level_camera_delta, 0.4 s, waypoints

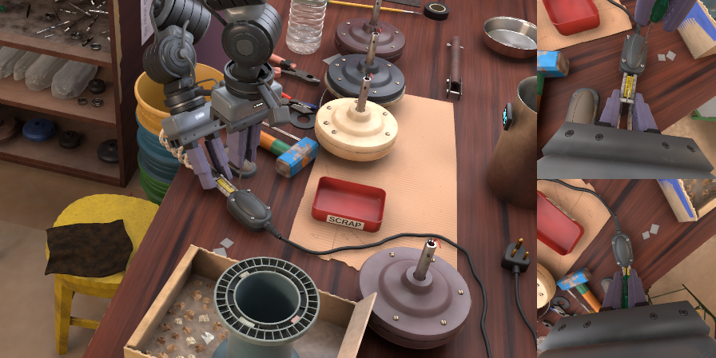R 21 661 798, 0 100 0, -76 0 -64, 13. L -18 760 850, 42 77 -48, -75 0 -66, 25. Camera 782, 6 66 75, 100 -9 0

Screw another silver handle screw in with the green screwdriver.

R508500506500400500488 L500500500500500500475
